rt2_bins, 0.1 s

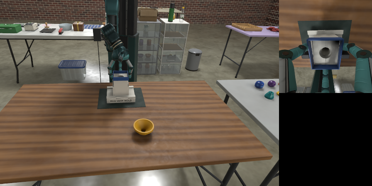R 359 154 162, 6 2 -100, -15 -99 -3, 94, tips 0 -57 152, 48 28 152, -46 27 153. Base. Camera 1224 478 623, -82 -19 -54, -26 96 5

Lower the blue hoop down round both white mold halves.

0 128 128 127 127 131 128 118 128 128 128 128 128 128 128 128 128 128 128 128
